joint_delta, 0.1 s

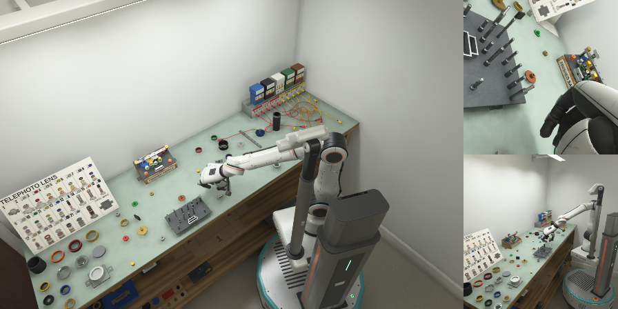R joints -68 -7 122 -40 35 13, 310 460 864, 25 -11 -96, 45 89 1, 15, tips 24 41 156, 25 93 157, 9 62 106, -14 57 94, -30 55 84. Torso joints 314. Base. Camera -673 519 2110, 69 -12 -72, -23 -97 -7

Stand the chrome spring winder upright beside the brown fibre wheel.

R484502502436528609512t499491500i499508500m500500500r500500500l501500500 B500500500
